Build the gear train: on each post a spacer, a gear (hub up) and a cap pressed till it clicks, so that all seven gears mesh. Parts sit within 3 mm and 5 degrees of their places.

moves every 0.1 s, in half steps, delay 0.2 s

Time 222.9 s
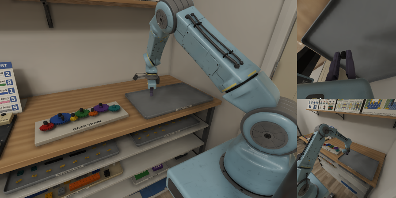C527 R496594445500600500501500600015e514494381

R390502446500518500500
R393504448500516500500
R410504459500514500500
R428502465500510500500
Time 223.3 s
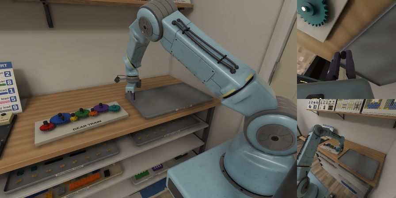C527 R472595433500600500514500599015e501499371

R453500478499508502500
R471500487
R487500494500502500500
hold
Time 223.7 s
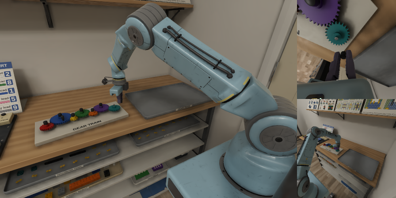C527 R460595428500600500520500598015e496503366

hold
hold
hold
hold
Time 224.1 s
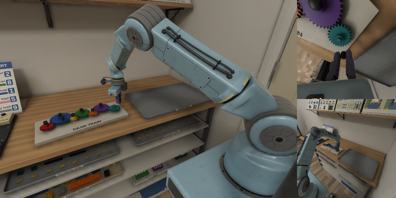C527 R460595427500600500521500598015e495503366

hold
R492502502
R481504500
R471506501
R466504502
R471504501
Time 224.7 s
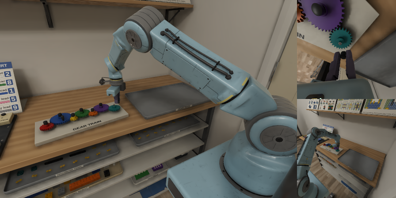C527 R456596428500600500521500598015e494506366

R481504500
R493508500
R497512501
R500518500
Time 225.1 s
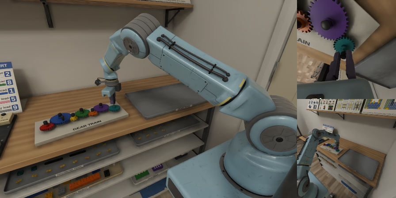C527 R452597428500600500520500598015e492509367

R500520500
R500522500
R500518500
R499516502
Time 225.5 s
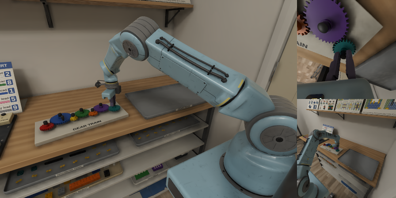C527 R452600428500600500520500598015e492511368

hold
hold
R499504502
R499494502
R499492502
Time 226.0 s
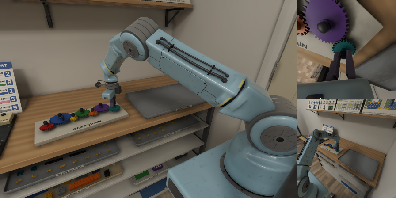C527 R452600428500600500520500598015e492511368

hold
hold
R501496503502500501510
R500498504502500501509
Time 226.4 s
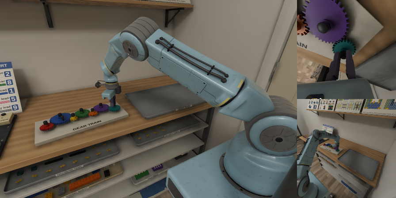C527 R452600428500600500520500598015e492511367

R500500504
hold
hold
hold
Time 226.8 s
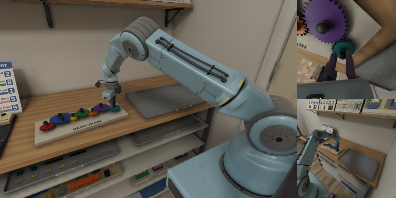C527 R452600429500600500520500598024e492511368

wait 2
R500486500
R503468499
R505444496
R511426490500500500540
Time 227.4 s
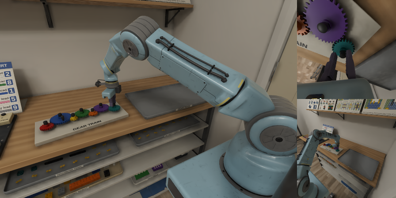C527 R452597428500600500520500598024e492509367

R531428472500500500540
R554442454498500499540
R572454441498500499534
R580458432
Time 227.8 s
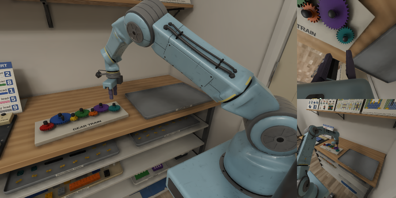C527 R458583423500600500520500598051e498496360

R581462430
R579466433
R568472443
R553478455
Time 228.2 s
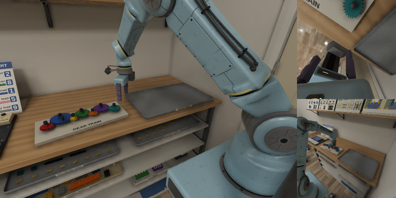C527 R475574408499600500520500598071e509478348

R535484470
R520490482
R510496492
hold
